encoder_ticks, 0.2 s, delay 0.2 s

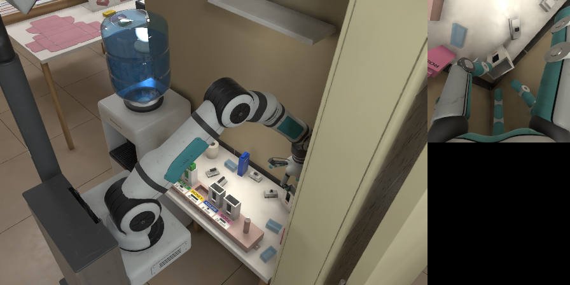R joints 11 45 89 0 41 5, 668 -115 146, 8 -2 -100, 96 -27 8, 50, tips 0 -33 147, 113 -37 129, 20 27 147, -20 27 146, -112 -36 129. Torso joints 785. Base. Camera -191 -551 1185, 51 53 -68, 74 -68 3
2170,2564,3060,2047,2512,2103,50,0,-33,147,113,-37,129,20,27,147,-20,27,146,-112,-36,129,785,0,0,2048

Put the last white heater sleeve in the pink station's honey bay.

2170,2568,3061,2045,2504,2106,50,0,-33,147,112,-37,129,20,27,146,-20,27,146,-113,-36,129,785,0,0,2048
